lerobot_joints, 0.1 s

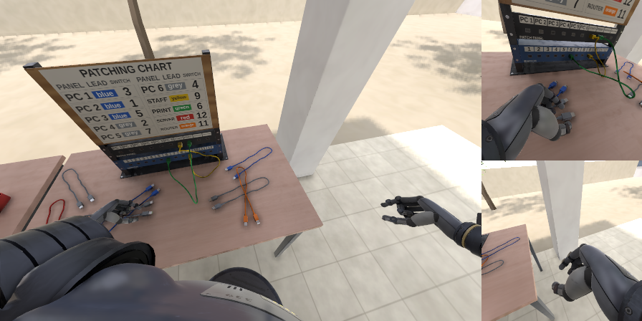R joints -12 41 25 118 73 -69 25, 449 -335 992, 9 64 -77, 99 -14 0, 17, tips 15 25 124, 15 69 126, 6 43 74, -10 40 66, -22 39 60. L joints -45 19 53 99 99 -60 -19, 231 493 845, 33 -61 -72, -88 -48 0, 17, tips 15 -24 124, 15 -70 126, 7 -43 74, -10 -40 66, -21 -39 60. Torso joints 754. Base. Head 18 50. Camera 124 24 1461, 61 20 -76, 31 -95 0
{"right_j1.pos": -11.6, "right_j2.pos": 41.3, "right_j3.pos": 25.0, "right_j4.pos": 117.7, "right_j5.pos": 73.3, "right_j6.pos": -69.0, "right_j7.pos": 24.8, "right_grip.pos": 17, "right_thumb_x.pos": 14.9, "right_thumb_y.pos": 24.6, "right_thumb_z.pos": 124.3, "right_index_x.pos": 15.4, "right_index_y.pos": 68.8, "right_index_z.pos": 125.7, "right_middle_x.pos": 6.3, "right_middle_y.pos": 43.5, "right_middle_z.pos": 74.3, "right_ring_x.pos": -9.9, "right_ring_y.pos": 40.4, "right_ring_z.pos": 66.1, "right_little_x.pos": -21.6, "right_little_y.pos": 39.3, "right_little_z.pos": 59.8, "left_j1.pos": -45.4, "left_j2.pos": 19.2, "left_j3.pos": 52.9, "left_j4.pos": 99.5, "left_j5.pos": 99.1, "left_j6.pos": -59.8, "left_j7.pos": -19.2, "left_grip.pos": 18, "left_thumb_x.pos": 15.2, "left_thumb_y.pos": -24.2, "left_thumb_z.pos": 124.3, "left_index_x.pos": 14.7, "left_index_y.pos": -69.8, "left_index_z.pos": 125.6, "left_middle_x.pos": 6.7, "left_middle_y.pos": -43.4, "left_middle_z.pos": 73.9, "left_ring_x.pos": -9.6, "left_ring_y.pos": -39.9, "left_ring_z.pos": 65.7, "left_little_x.pos": -20.9, "left_little_y.pos": -38.6, "left_little_z.pos": 59.6, "t1.pos": 754.0, "forward.pos": 0.0, "left.pos": 0.0, "turn_left.pos": 0.0, "pan.pos": 18.2, "tilt.pos": 49.8}

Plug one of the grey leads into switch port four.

{"right_j1.pos": -11.5, "right_j2.pos": 41.3, "right_j3.pos": 24.8, "right_j4.pos": 117.6, "right_j5.pos": 73.3, "right_j6.pos": -69.0, "right_j7.pos": 24.8, "right_grip.pos": 17, "right_thumb_x.pos": 14.7, "right_thumb_y.pos": 24.5, "right_thumb_z.pos": 124.3, "right_index_x.pos": 15.3, "right_index_y.pos": 69.2, "right_index_z.pos": 125.7, "right_middle_x.pos": 6.2, "right_middle_y.pos": 43.5, "right_middle_z.pos": 74.3, "right_ring_x.pos": -9.9, "right_ring_y.pos": 40.4, "right_ring_z.pos": 66.1, "right_little_x.pos": -21.4, "right_little_y.pos": 39.3, "right_little_z.pos": 59.9, "left_j1.pos": -44.0, "left_j2.pos": 19.7, "left_j3.pos": 51.5, "left_j4.pos": 98.1, "left_j5.pos": 98.3, "left_j6.pos": -59.3, "left_j7.pos": -19.6, "left_grip.pos": 18, "left_thumb_x.pos": 15.3, "left_thumb_y.pos": -24.7, "left_thumb_z.pos": 124.5, "left_index_x.pos": 14.6, "left_index_y.pos": -69.3, "left_index_z.pos": 125.5, "left_middle_x.pos": 6.6, "left_middle_y.pos": -43.4, "left_middle_z.pos": 74.0, "left_ring_x.pos": -9.6, "left_ring_y.pos": -39.9, "left_ring_z.pos": 65.7, "left_little_x.pos": -20.6, "left_little_y.pos": -38.5, "left_little_z.pos": 59.5, "t1.pos": 753.9, "forward.pos": 0.2, "left.pos": 0.0, "turn_left.pos": 0.0, "pan.pos": 18.2, "tilt.pos": 49.8}
